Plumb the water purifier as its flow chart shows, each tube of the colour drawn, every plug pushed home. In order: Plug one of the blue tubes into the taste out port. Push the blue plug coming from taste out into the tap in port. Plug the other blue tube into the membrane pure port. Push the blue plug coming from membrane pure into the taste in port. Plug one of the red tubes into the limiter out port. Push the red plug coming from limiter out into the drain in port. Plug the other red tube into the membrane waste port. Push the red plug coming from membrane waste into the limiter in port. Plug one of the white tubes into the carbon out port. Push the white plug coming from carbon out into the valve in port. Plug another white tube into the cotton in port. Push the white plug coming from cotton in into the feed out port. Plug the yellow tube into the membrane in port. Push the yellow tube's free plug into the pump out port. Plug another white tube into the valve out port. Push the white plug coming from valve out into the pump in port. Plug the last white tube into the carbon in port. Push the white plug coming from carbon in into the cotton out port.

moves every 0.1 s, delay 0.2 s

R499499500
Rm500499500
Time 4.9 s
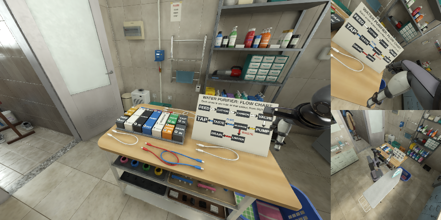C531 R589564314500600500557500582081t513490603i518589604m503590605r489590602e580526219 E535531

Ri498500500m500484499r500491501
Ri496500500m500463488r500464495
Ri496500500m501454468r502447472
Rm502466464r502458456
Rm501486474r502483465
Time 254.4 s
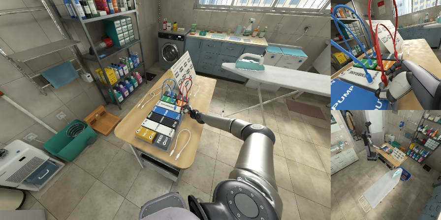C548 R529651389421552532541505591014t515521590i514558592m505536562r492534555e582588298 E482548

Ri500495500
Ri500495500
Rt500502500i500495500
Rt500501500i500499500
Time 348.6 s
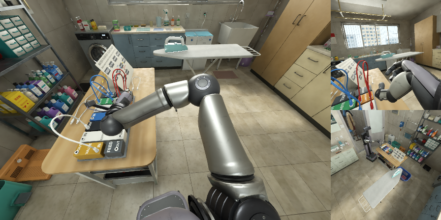C548 R447582348443545569564473571014t514520591i514558592m506537562r492534555e526546311 E482548

B501528458
B500522466
B501517475
B500511484
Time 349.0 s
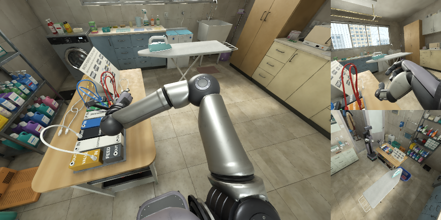C548 R447583348443545569564473571014t514520591i514558592m506537562r492534555e526546311 E482548

hold
B500504498
R501499499 B500510500
B500521500
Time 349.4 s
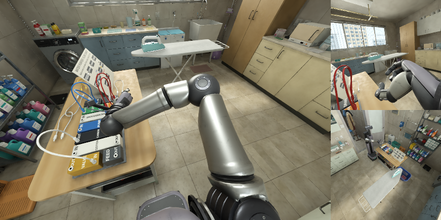C548 R447583348443545569564473571014t514520591i514558592m506537562r492534555e526546311 E482548

B500530500
B500539500
B500546500
B500553500
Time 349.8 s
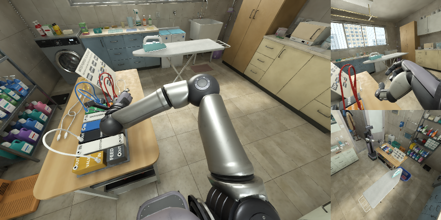C548 R446582348443545569564473572014t514520591i514558592m506537562r492534555e525546311 E482548

B500559500
B500565500
B500569500
B500572500
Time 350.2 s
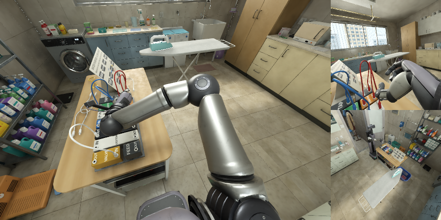C548 R447583348443545569564473572014t514520591i514558592m506537562r492534555e525546311 E482548

B500574500
B500574500
B500574500
B500573500
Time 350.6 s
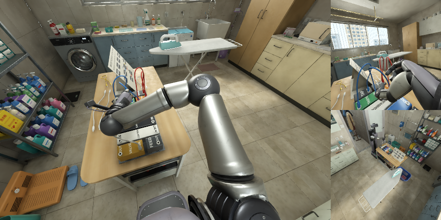C548 R447583348443545569564473571014t514520591i514558592m506537562r492534555e525546311 E482548

B500570500
B500566500
B500561500
B500555500
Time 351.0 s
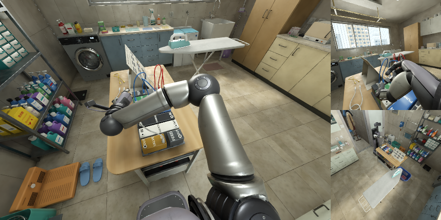C548 R447583348443545569564473571014t514520591i514558592m506537562r492534555e526546311 E482548

B500548500
B500541500
B500533500
B500524500
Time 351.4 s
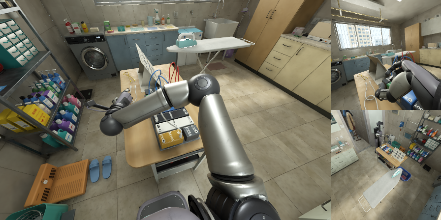C548 R447583348443545569564473571014t514520591i514558592m506537562r492534555e526546311 E482548

B500515500
B500507499
B502507497
B505516491
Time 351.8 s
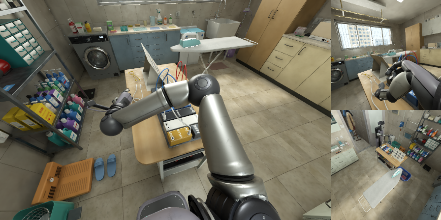C548 R447583348443545569564473571014t514520591i514558592m506537562r492534555e526546311 E482548

B508529485
B511541479
B514550474
B517557470
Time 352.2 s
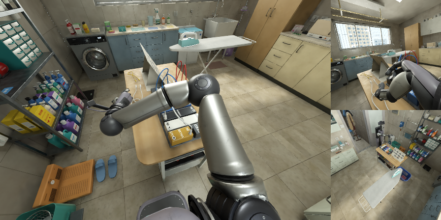C548 R446582348443545569565473572014t514520591i514558592m506537562r492534555e524546311 E482548

B519563467
B520566465
B520567464
B519565465
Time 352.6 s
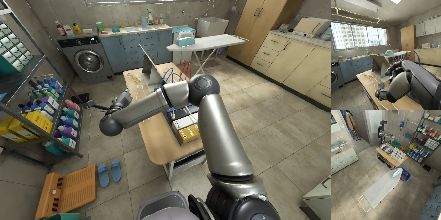C548 R447582348443545569565473571014t514520591i514558592m506537562r492534555e525546311 E482548

B518562468
B517556471
B514548475
B511539479
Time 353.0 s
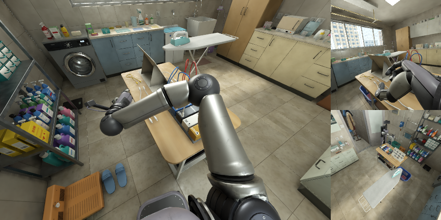C548 R447583348443545569564473571014t514520591i514558592m506537562r492534555e526546311 E482548

B508528485
B505516491
hold
hold
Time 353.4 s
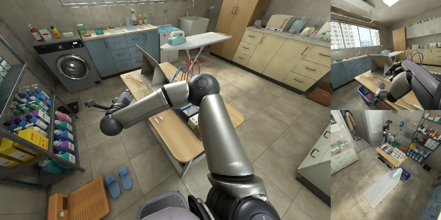C548 R447583348443545569564473571014t514520591i514558592m506537562r492534555e527546311 E482548

hold
hold
hold
hold
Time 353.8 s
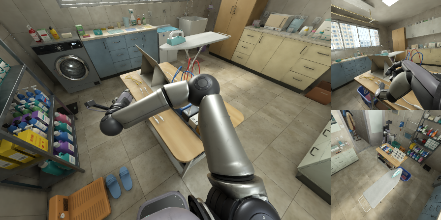C548 R447582348443545569565473571014t514520591i514558592m506537562r492534555e525546311 E482548

hold
R501507499
R501517500499500499500
R503534501498501498500
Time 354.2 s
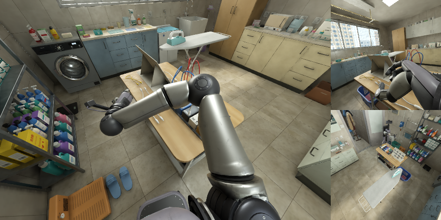C548 R447583348443545569565473571014t514520591i514558592m506537562r492534555e526546311 E482548

R504547502496501497500
R506558501496502496500
R506563501495502496500
R507564502495502496500
